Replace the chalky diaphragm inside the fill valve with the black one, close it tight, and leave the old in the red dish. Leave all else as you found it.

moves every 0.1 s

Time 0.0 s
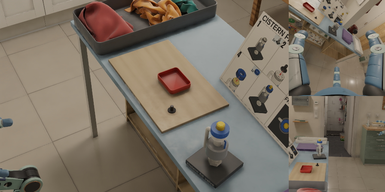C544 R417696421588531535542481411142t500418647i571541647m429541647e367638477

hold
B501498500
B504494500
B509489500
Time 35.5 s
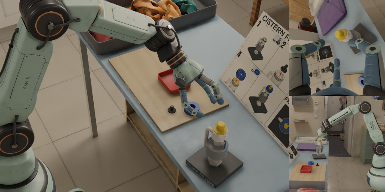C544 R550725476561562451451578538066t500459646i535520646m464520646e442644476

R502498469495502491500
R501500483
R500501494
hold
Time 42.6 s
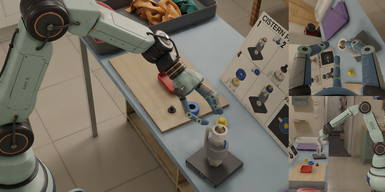C544 R550727470564556448456583535044t500470647i526515647m474515647e442644475

hold
R507509495t500505500i495497500m505497500
R513517489
R515517488t500505500i495497500m505497500
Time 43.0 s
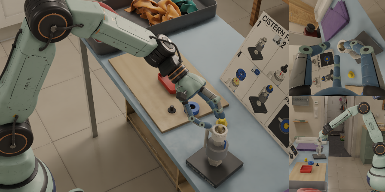C544 R553731468564556448456583535037t500474647i523513647m477513647e445646475

R513513490t500505500i494497500m505497500
R507507494t500505500m504497500
Rt500503499i495497498m504497498
Rt500506498i492496497m508496497
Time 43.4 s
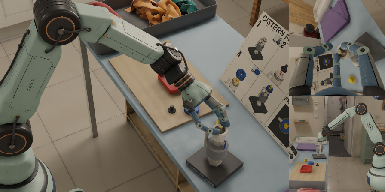C544 R556734465564556448456583535024t500479647i518509647m482510646e449648476

Rt500501500i499501500m501500500
Rt500499501i497499500m503499500
Ri497499500m503499500
Ri498498500m503499500
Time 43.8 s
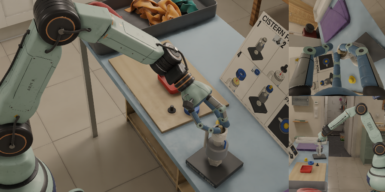C544 R556734465564556448456583535018t500480647i513508646m486508645e449648476

Ri498498500m503499500
Ri497499500m503499500
Ri497499500
Ri497500500m503499500
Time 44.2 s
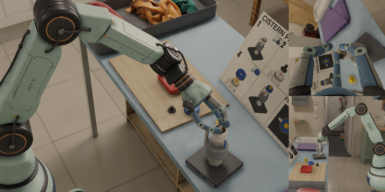C544 R556734465564556448456583535017t500480647i513507647m488507646e449648476

Ri496500500
Ri496501500m503499500
Rm503499500
hold
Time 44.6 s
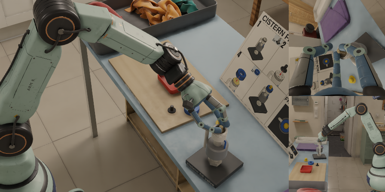C544 R556734465564556448456583535016t500480647i512507648m488507647e449648476

hold
R500494500
R500486502
R497481511501499501500
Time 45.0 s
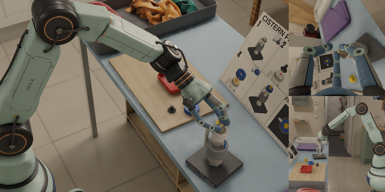C544 R556731465564556448456583535016t500479647i512508648m487507648e447647475

R494482522501497502500
R491491536501495503500
R488502546501494504500
R488509549502493505500
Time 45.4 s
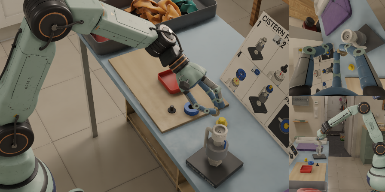C544 R552727480565560453450580533016t500479647i512508648m487507648e444646477

R488512549502492506500
R488514549502491506500
R488515548502490506500
R488516548503489505500
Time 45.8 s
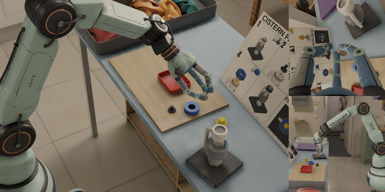C544 R547733502565566463440575528016t500479647i512508648m487507648e445647482

R488516548503489505500
R488516547503489505500
R489516547503489505500
R489516547503490505500
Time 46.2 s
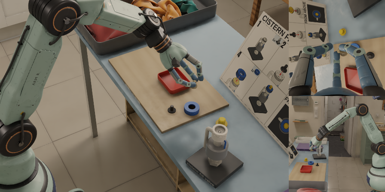C544 R542740523565572476431569520016t500479647i512508648m487507648e446650488

R488516547502490505500
R488516547502490504500
R488517547503490503500
R489520546503491503500
